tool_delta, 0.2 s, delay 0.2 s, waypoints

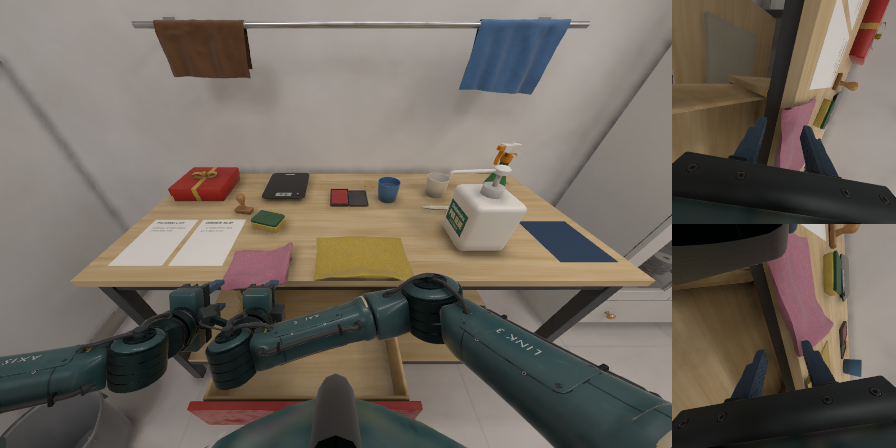R -146 454 310, -1 54 84, 0 -84 54, 45. L -270 445 304, 0 54 84, 0 -84 54, 45. Base. Head 0 38. Camera 1217, 0 62 79, 100 0 0

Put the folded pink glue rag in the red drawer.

R500502503501500500500 L498499505 B500500500
